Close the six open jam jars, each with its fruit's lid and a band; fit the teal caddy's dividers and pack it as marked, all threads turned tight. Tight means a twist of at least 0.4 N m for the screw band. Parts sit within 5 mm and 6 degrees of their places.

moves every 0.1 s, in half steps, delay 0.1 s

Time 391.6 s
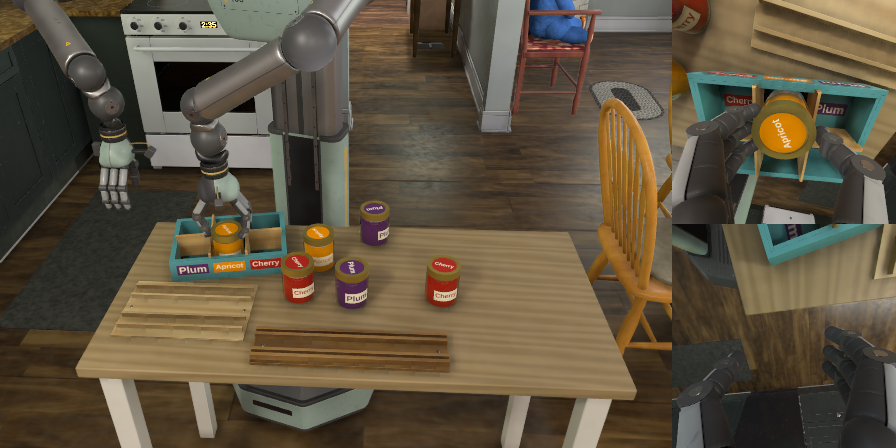C533 R370694581500600500489500401091t500445645i523554646m500553647r477554647e325584626 L434701550504600500401504488068t500543645i523465647m500457647r477465647e488587531

Lt500501500i500499499m500499499
Lt500502500i500498500m500498500r500498500
Lt500507500i500491500m500494500r500491500
Lt500508500i500485500m500493500r500486500
Lt500505500i500489500m500495500r500490500
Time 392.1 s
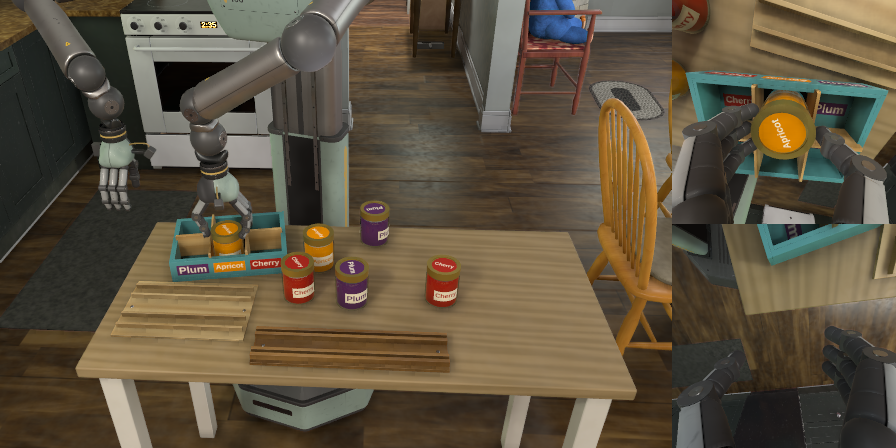C533 R370694581500600500489500401091t500445645i523554646m500553647r477554647e325584626 L434701550504600500401504488073t500546645i523462647m500454647r477461647e488587531

Lt500501500i500495500m500499500r500496500
L504496500m500501500
L504484500m500502500
L506470500t500502500i500499500m500500499r500498500
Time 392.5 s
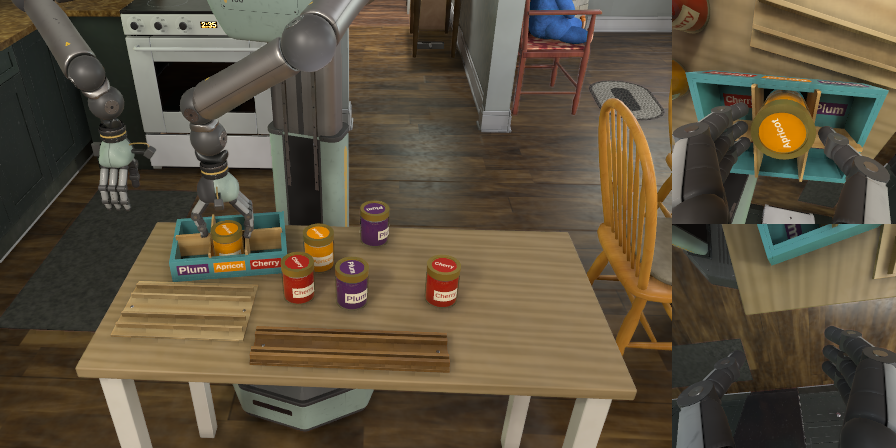C533 R370694581500600500489500401091t500445645i523554646m500553647r477554647e325584626 L434701550504600500401504488082t500550645i523452647m500450647r477452647e488587531

L522464501500496500500t500503500i500497500m500498500r500497500
L544466500500490500500
L572476498500484500500
L594486497500480500500
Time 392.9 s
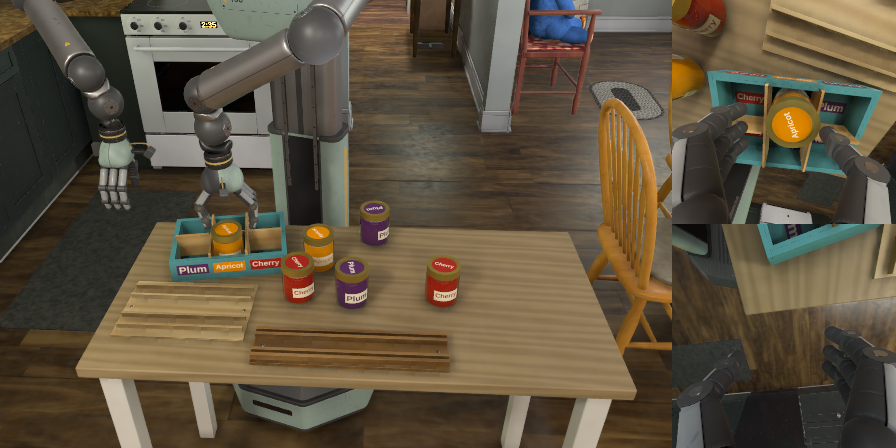C533 R370694581500600500489500401091t500445645i523554646m500553647r477554647e325584626 L438695550504600500401504485084t500551645i523450647m500449647r477450647e494583528

L606494498502476500500e595488483
L606498498502476500500
L606498498500476500500
L606496498500476500500
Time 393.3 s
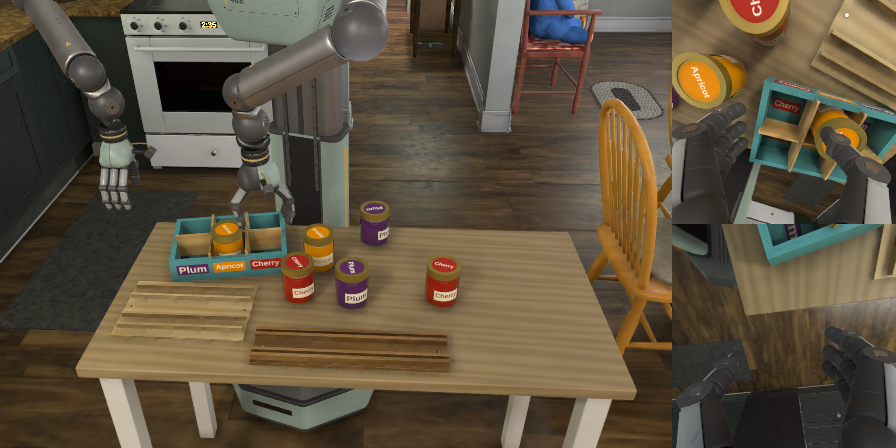C533 R370694581500600500489500401091t500445645i523554646m500553647r477554647e325584626 L459693549503600501405503468085t500552645i523449647m500449647r477449647e514581525

L602498498500476500500
L596498497500478500500
L574498498500484500500
L546498501500490498500
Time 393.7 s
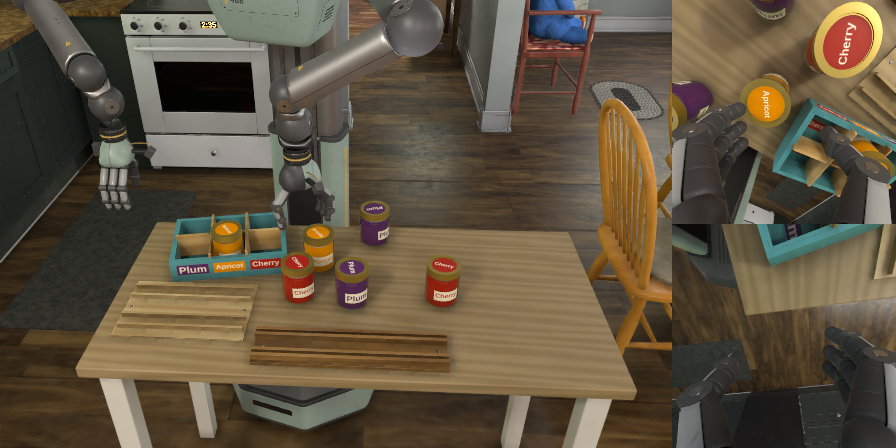C533 R370694581500600500489500401091t500445645i523554646m500553647r477554647e325584627 L482693548503600502412503452085t500552645i523449647m500449647r477449647e538579527

L522500501
hold
L498498502500500500500
hold
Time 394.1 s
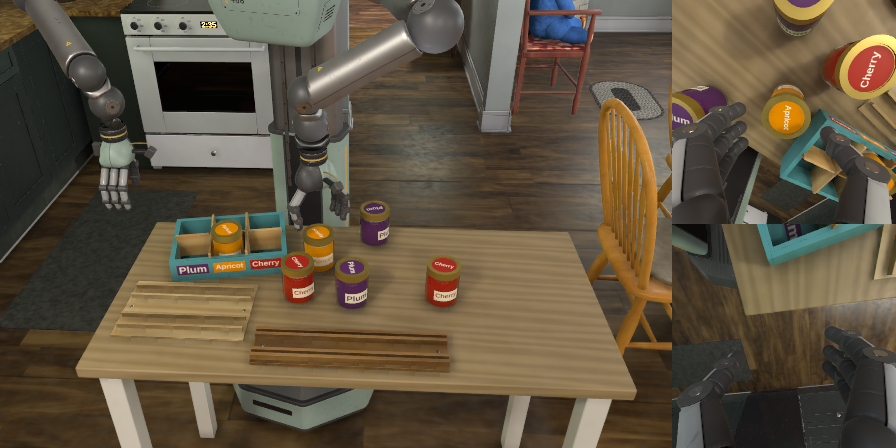C533 R370694581500600500489500401091t500445645i523554646m500553647r477554647e325584626 L488693547503600502415504448085t500552645i523449647m500449647r477449647e544579529

hold
hold
hold
L500500502
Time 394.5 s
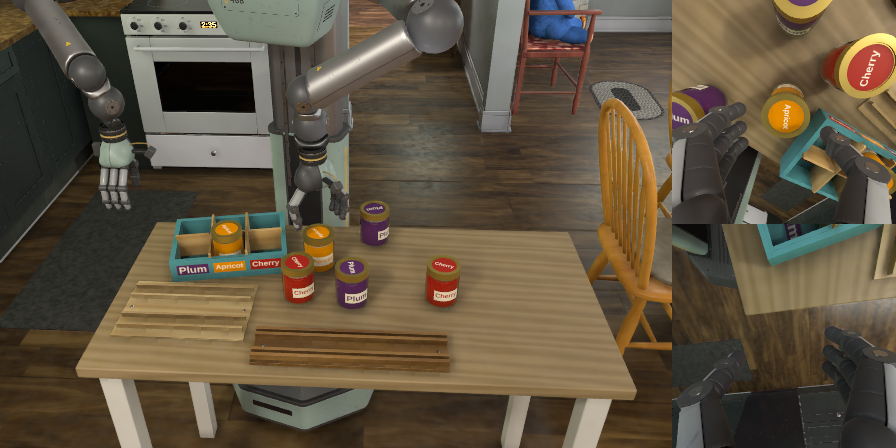C533 R370694581500600500489500401091t500445645i523554646m500553647r477554647e325584626 L488692548503600502415504448085t500552645i523449647m500449647r477449647e544579529

hold
hold
hold
L500510500
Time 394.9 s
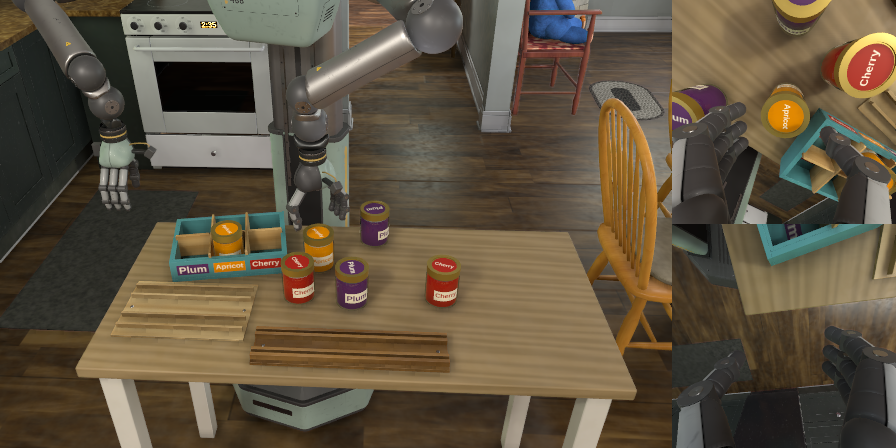C533 R370694581500600500489500401091t500445645i523554646m500553647r477554647e325584626 L488693548503600502415504448085t500552645i523449647m500449647r477449647e544579529

L500522500e486508497
L500536500e488522499
L498544500t500497500i500501500m500502500r500501500e498538504
L500538502t500493500i500505500m500505500r500505500e498532504
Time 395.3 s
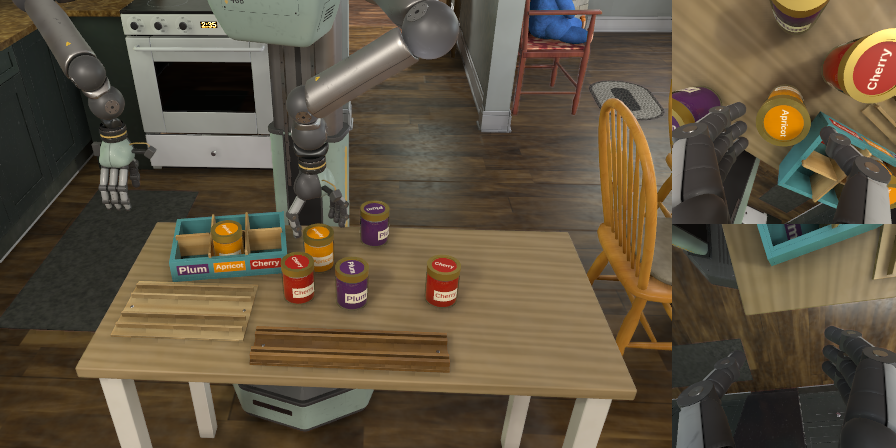C533 R370694581500600500489500401091t500445645i523554646m500553647r477554647e325584626 L487699547503600502415504448085t500552645i523449647m500449647r477449647e542582528

L502524502t500490500i500508500m500508500r500508500
L502510502t500490500i500511500m500510500r500510500
Li500511500m500511500r500511500
Lt500495500i500512500m500502500r500512500
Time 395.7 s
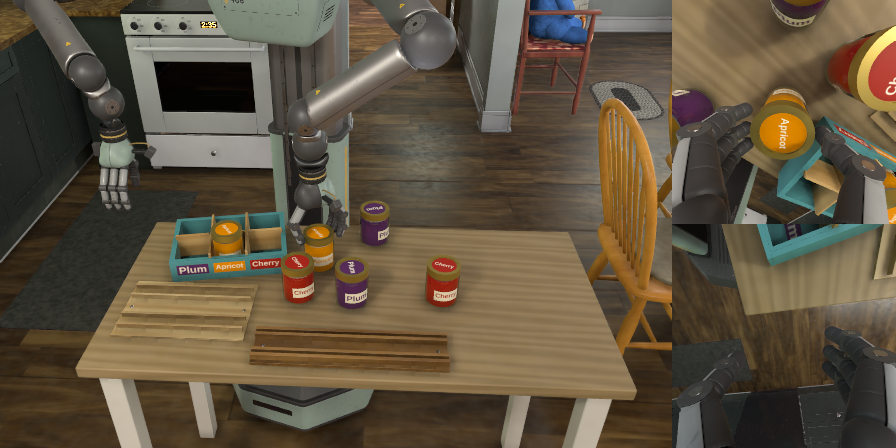C533 R370694581500600500489500401091t500445645i523554646m500553647r477554647e325584626 L487703547503600502415504448069t500543645i523458647m500456647r477458647e541586529

Lt500507500i500512500m500499500r500512500
Lt500488498i500504499m500507499r500504499
Lt500471494i500508498m500515498r500508498
L500492502t500458488i500512497m500520497r500512497
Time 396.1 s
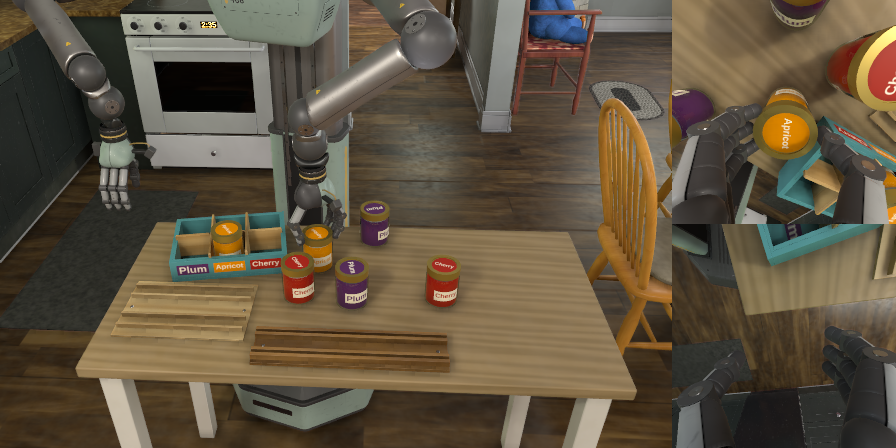C533 R370694581500600500489500401091t500445645i523554646m500553647r477554647e325584626 L487703547503600502415504448067t500543645i523466647m500459646r477465647e542586529

L502484502t500462489i500514497r500515497
L502472502t500462488i500519496m500525496r500520496
L500464502
L500464502
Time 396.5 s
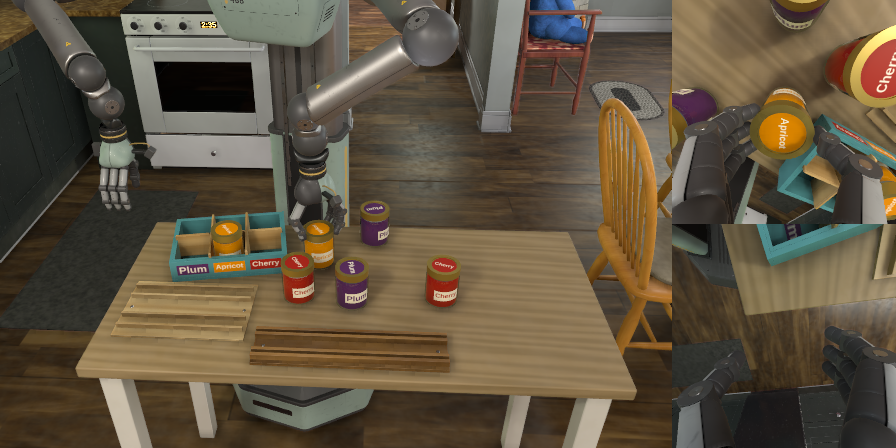C533 R370694581500600500489500401091t500445645i523554646m500553647r477554647e325584626 L487700547503600502415504448064t500539645i523465646m500458646r477464647e542585529

L502474502
hold
hold
L500496502
hold
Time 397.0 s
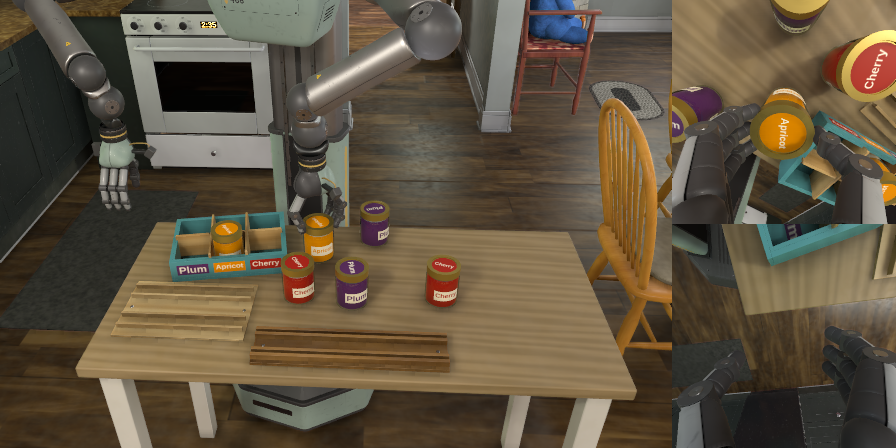C533 R370694581500600500489500401091t500445645i523554646m500553647r477554647e325584626 L487696547503600502415504448064t500539645i523465646m500458646r477464647e543582529

hold
hold
L500484502
L498470504500498500500
L486450507500496500500
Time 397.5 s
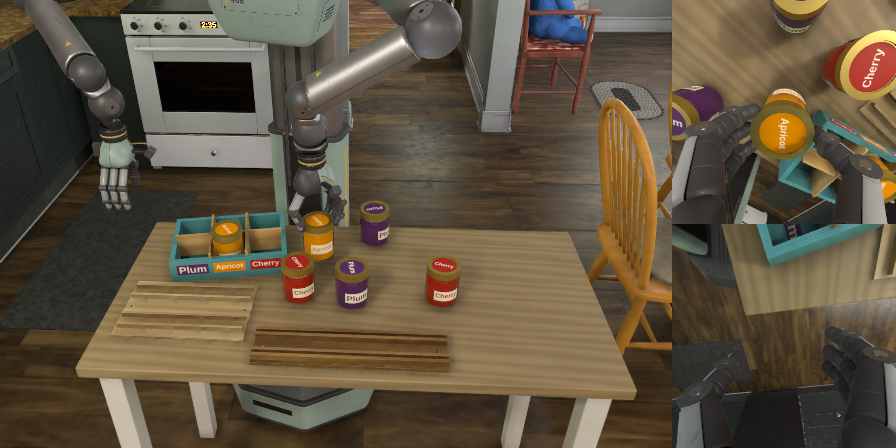C533 R370694581500600500489500401091t500445645i523554646m500553647r477554647e325584626 L487694547503600502415504448064t500539645i523465646m500458646r477464647e543582529

L469434514500494500500
L447434525500488500500e445468483
L426444532498484500500e419472477
L416456537498482500500e405482481
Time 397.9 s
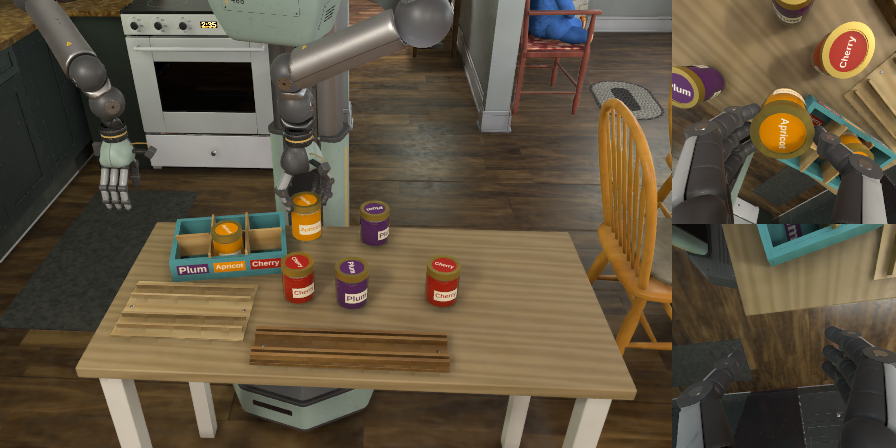C533 R370694581500600500489500401091t500445645i523554646m500553647r477554647e325584626 L478682551503600502419503442064t500539645i523465646m500458646r477464647e538576527

L412462539500480500500
L410466541500478500500
Re500500498 L412468539500478500500e388470502
L412468539500480500500e389460510
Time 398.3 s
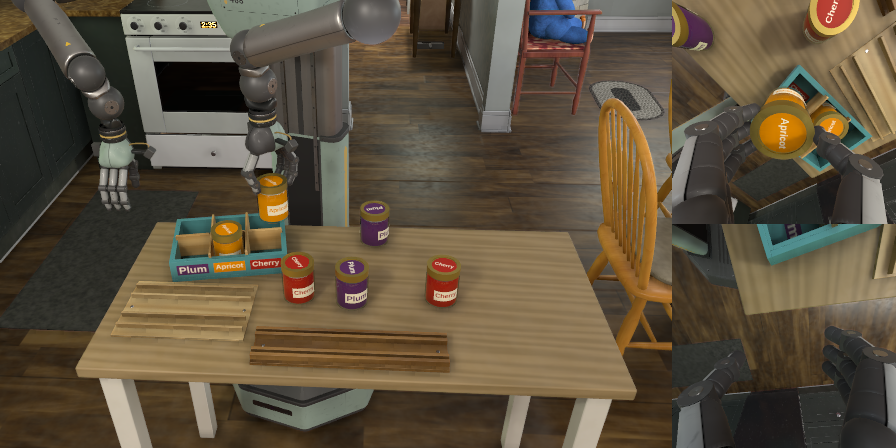C533 R370694581500600500489500401091t500445645i523554646m500553647r477554647e325584626 L458674560503600502429503430064t500539645i523465646m500458646r477464647e516573524

Re500502498 L412470539500480500500e401478515
L414488539500480500500e409498519
L420510536500482502500e414508525
L440540527500488502500e433526522
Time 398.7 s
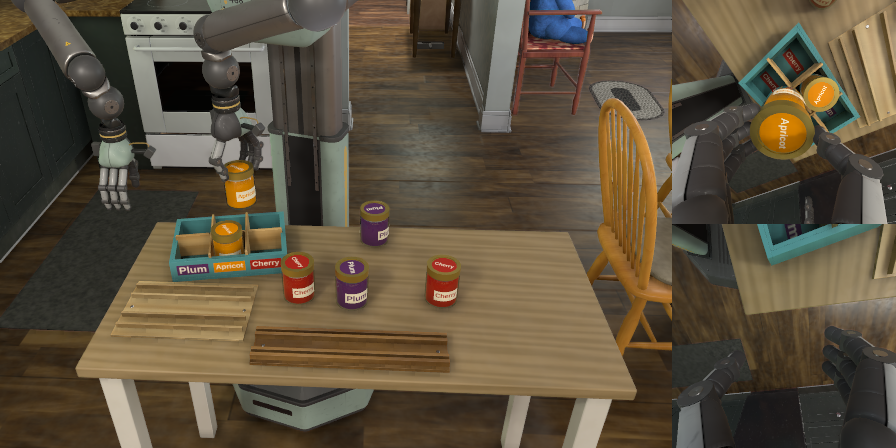C533 R370694581500600500489500401091t500445645i523554646m500553647r477554647e325584627 L438671568503600503440504420064t500539645i523465646m500458646r477464647e493568527

L469558516500492502500e457542518
L490550507
L500532502
L504514500
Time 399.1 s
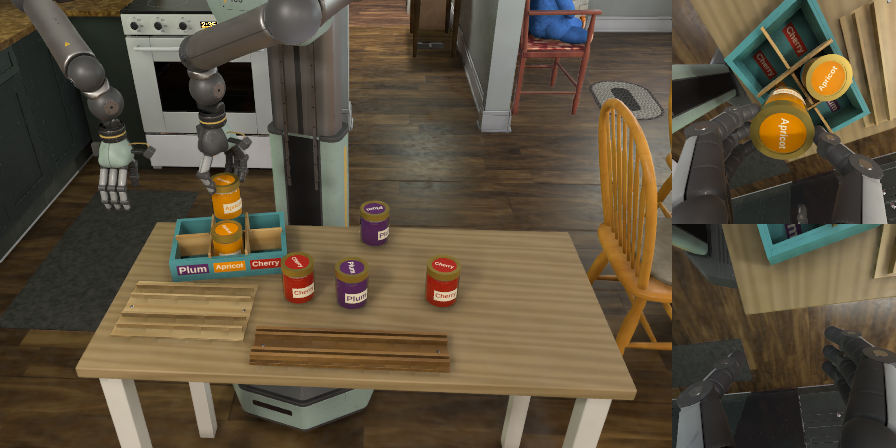C533 R370694581500600500489500401091t500445645i523554646m500553647r477554647e325584626 L431682571502600503444504417064t500539645i523465646m500458646r477464647e482575531

hold
hold
hold
L502504500
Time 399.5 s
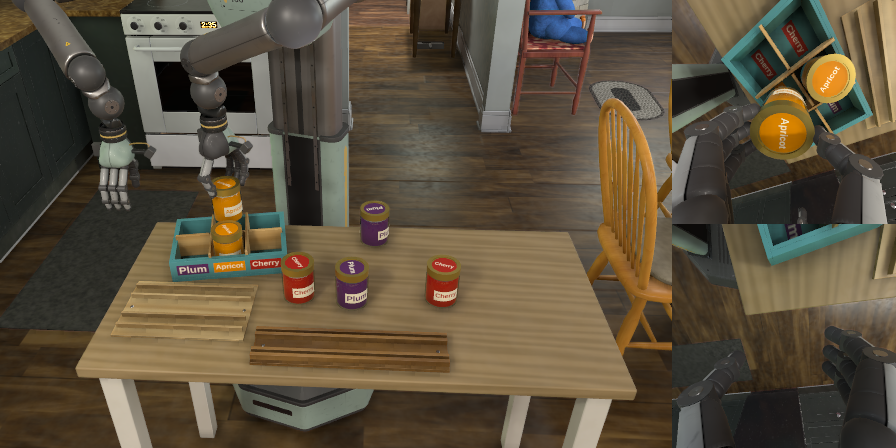C533 R370694581500600500489500401091t500445645i523554646m500553647r477554647e325584626 L431683571502600503444503417064t500539645i523465646m500458646r477464647e482577531

L502516500
L502526500
L502534502
L502544502
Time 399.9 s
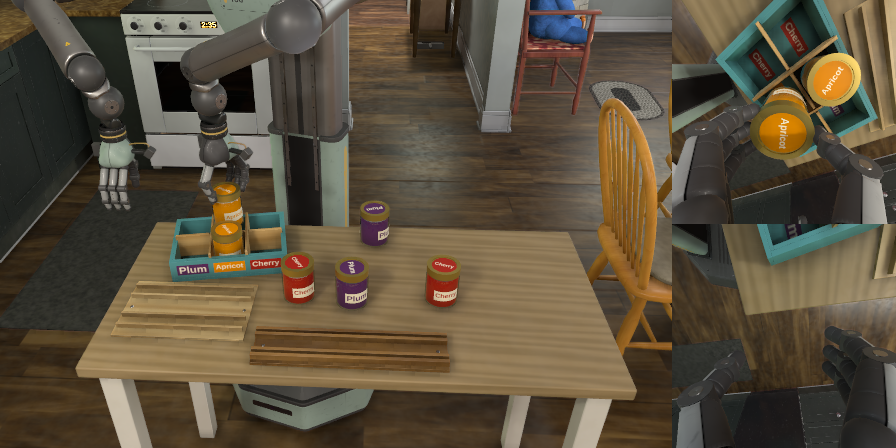C533 R370694581500600500489500401091t500445645i523554646m500553647r477554647e325584626 L431688571502600503444504417064t500539645i523465646m500458646r477464647e482579532

L502552502
L502546502
L504532500
L502520502
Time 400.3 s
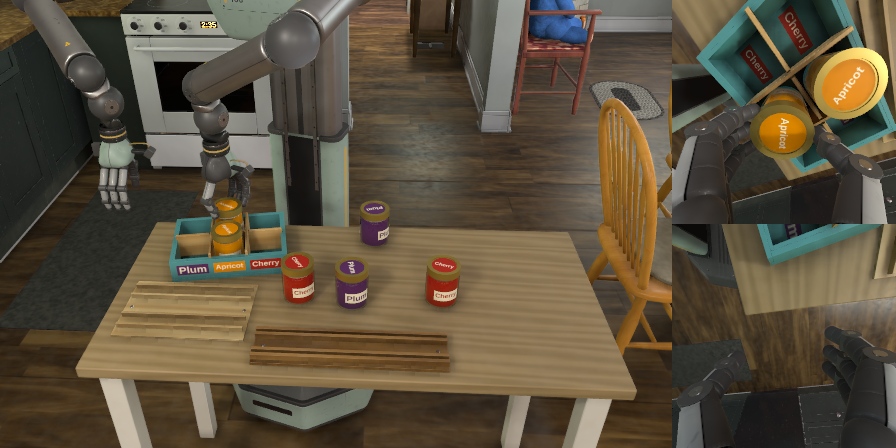C533 R370694581500600500489500401091t500445645i523554646m500553647r477554647e325584626 L431699571502600503444504417064t500539645i523465646m500458646r477464647e481587534

L502516502t500471492i500514497m500519497r500515497
Lt500490499i500505500m500507500r500505500
L504498500t500501500i500499500m500499500r500499500
hold
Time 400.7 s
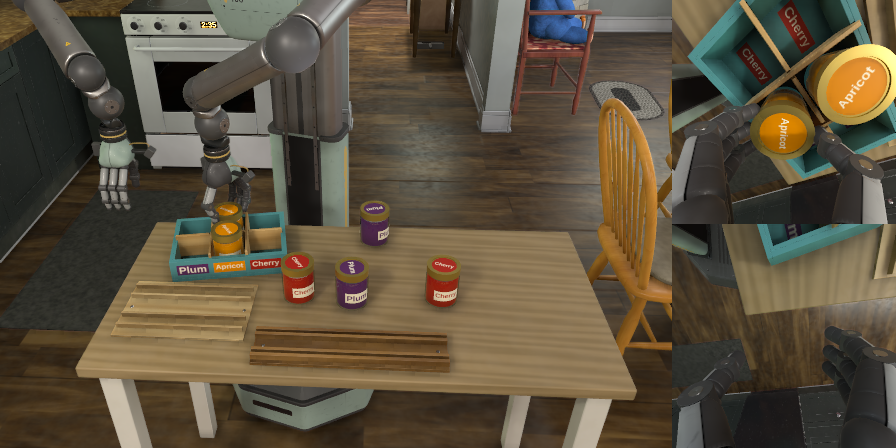C533 R370694581500600500489500401091t500445645i523554646m500553647r477554647e325584626 L431701571502600503444504417066t500541645i523465647m500457646r477464647e481589534

Li500499500m500499500r500499500
Lt500500499i500499500m500499500r500499500
Lt500502500i500497500m500497500r500497500
Lt500506500i500491500m500493500r500491500
Lt500509501i500488500m500493501r500489500
Lt500506500i500492500m500496500r500493500
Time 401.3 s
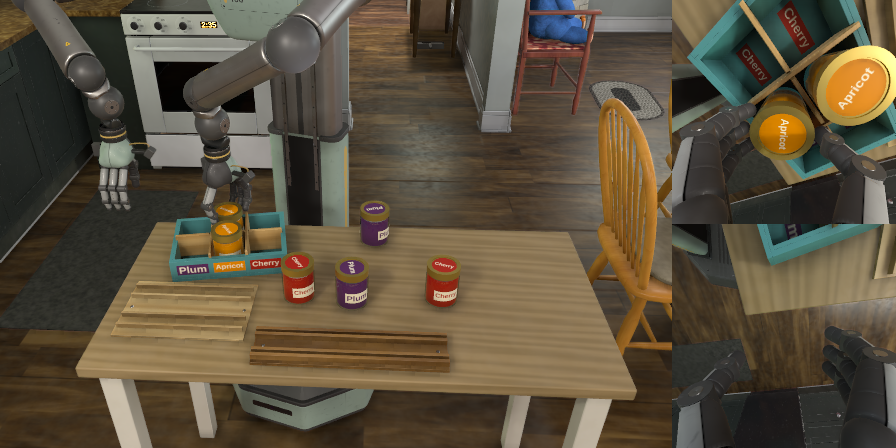C533 R370694581500600500489500401091t500445645i523554646m500553647r477554647e325584626 L431701571502600503444503417076t500545645i523458647m500451646r477457647e481589534

Lt500503500m500499500
L502494502m500502500
L502478502m500502500
L508462496t500503500i500497500m500500499r500497500
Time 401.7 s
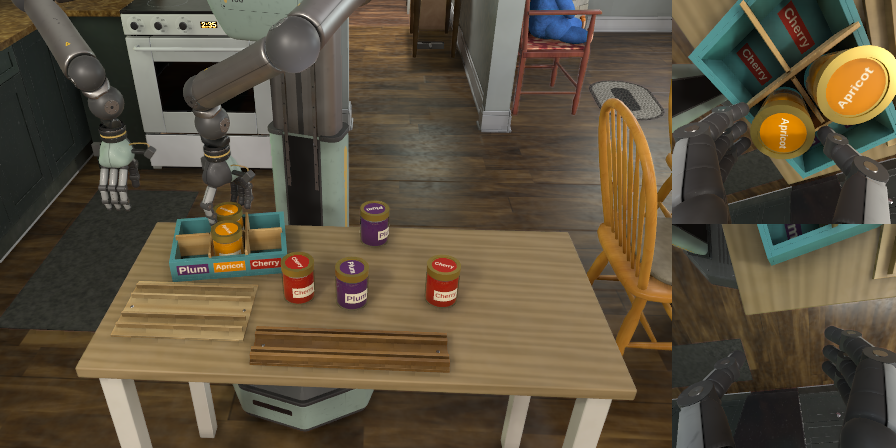C533 R370694581500600500489500401091t500445645i523554646m500553647r477554647e325584626 L431701571502600503444503417082t500549645i523453647m500450647r477452647e481589534

L525450485500498500500t500504500i500496500m500499500
L546450470i500497500e548456473
L569470454500496500500e570464470
L583488443500494500500e590476471
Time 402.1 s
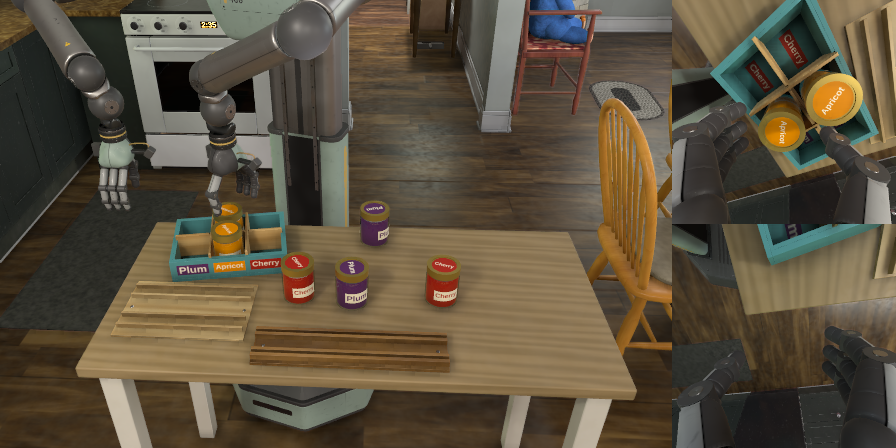C533 R370694582500600500489500401091t500445645i523554646m500553647r477554647e325584626 L438691566502600503445503417085t500552645i523449647m500449647r477450647e487582530

L590496437e600480475
L592502437500496500500e599484483
L590502439500494498500e597484489
L587502441e594482495
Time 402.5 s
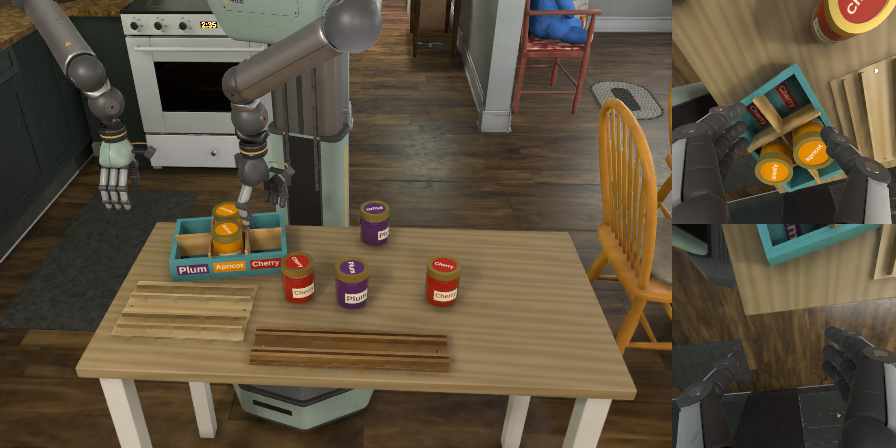C533 R370694581500600500489500401091t500445645i523554646m500553647r477554647e325584626 L457691552501600503448503414086t500552645i523449647m500449647r477450647e508577525

L588502439500496500500
L586502439500494500500e606502510
L588504439500494500500e603512518
L590504439500496500500e599508524
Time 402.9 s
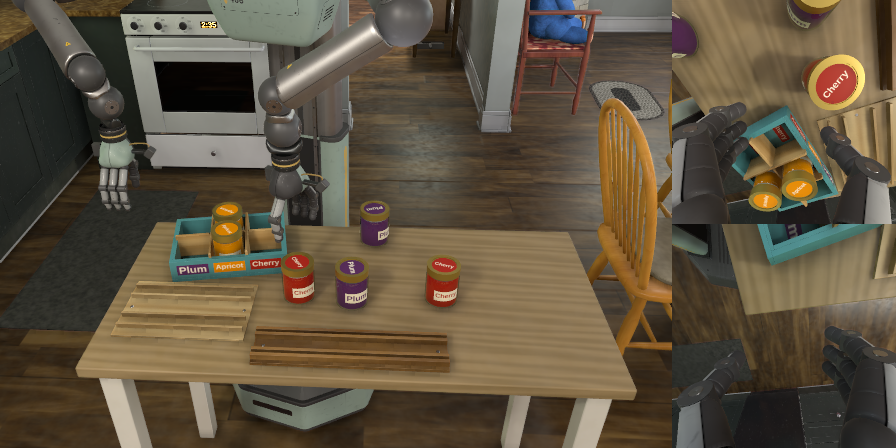C533 R370694582500600500489500401091t500445645i523554646m500553647r477554647e325584626 L476691538502600503452504412086t500552645i523449647m500449647r477450647e530575525

L588502437500496500500e589506527
L588502439500496500500e577504528
L583502441500496500500
L575500444498496500500
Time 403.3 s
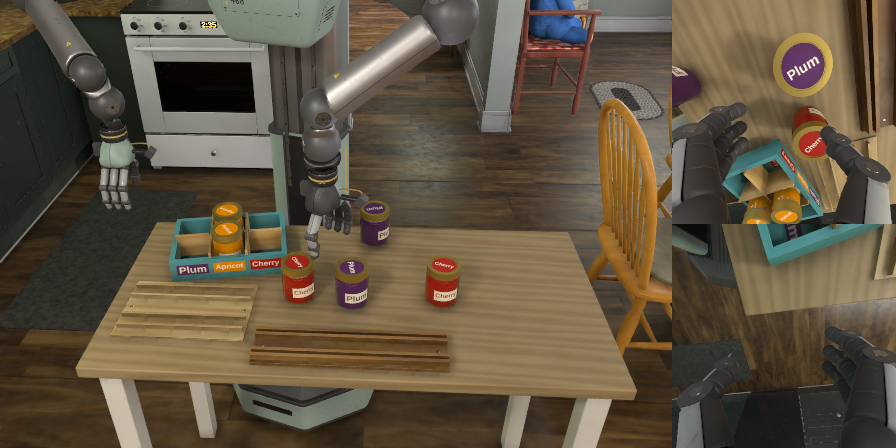C533 R370694581500600500489500401091t500445645i523554646m500553647r477554647e325584627 L495692524502600504454504411086t500552645i523449647m500449647r477450647e551576531

L556500461500496500500
L533500478
L515500491
hold
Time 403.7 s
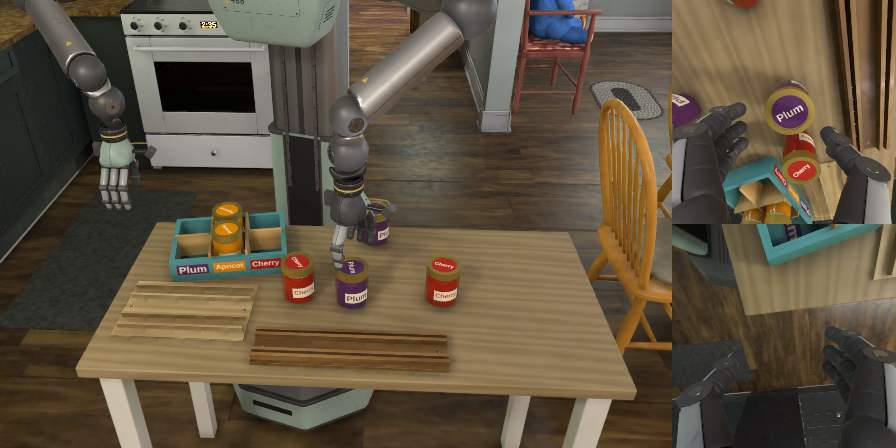C533 R370694581500600500489500401091t500445645i523554646m500553647r477554647e325584627 L506693516501600504456504410086t500552645i523449647m500449647r477450647e559575535

hold
hold
hold
L502508498
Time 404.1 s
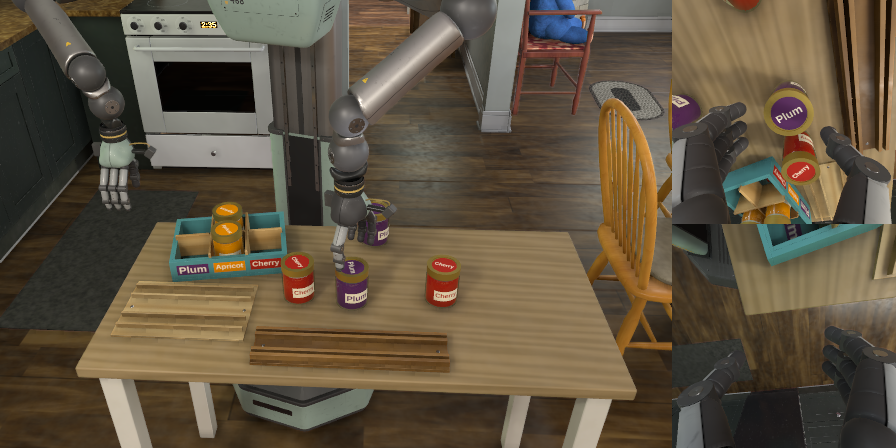C533 R370694581500600500489500401091t500445645i523554646m500553647r477554647e325584626 L506693516501600504456504410086t500552645i523449647m500449647r477450647e559575535

L504520494
L502536492
L502546494t500496500i500501500m500502500r500501500
L502538498498498500500t500493500i500505500m500505500r500505500
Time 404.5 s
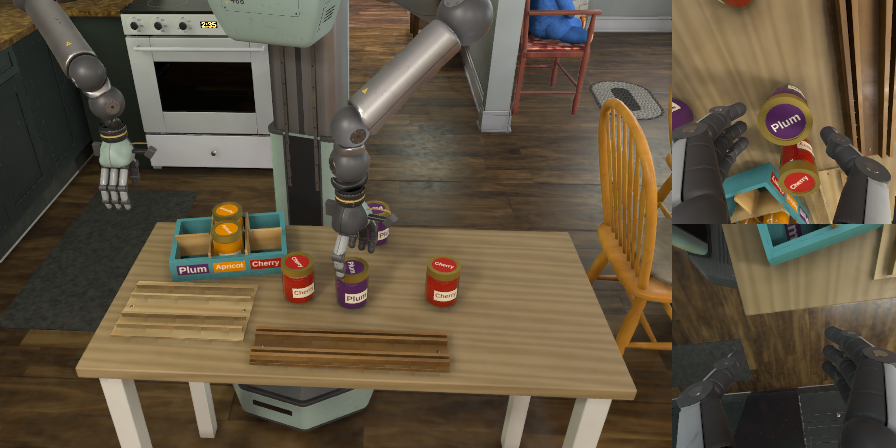C533 R370694581500600500489500401091t500445645i523554646m500553647r477554647e325584626 L506699514502600504456504410086t500552645i523449647m500449647r477450647e558578534

L500522502t500490500i500508500m500508500r500508500
L500508502t500490500i500511500m500510500r500510500
Li500511500m500511500r500511500
Lt500495500i500512500m500512500r500512500
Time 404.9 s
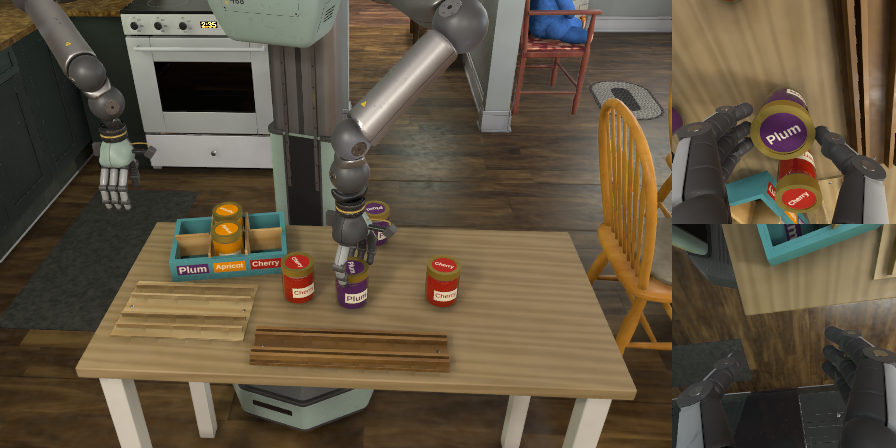C533 R370694581500600500489500401091t500445645i523554646m500553647r477554647e325584627 L507703514502600503457503410069t500543645i523458647m500457647r477458647e556581534

L500498502t500507500i500512500m500499500r500512500
Lt500487498i500504499m500506499r500504499
Lt500471494i500507498m500512498r500507498
L500492500t500458488i500512497m500519497r500512497
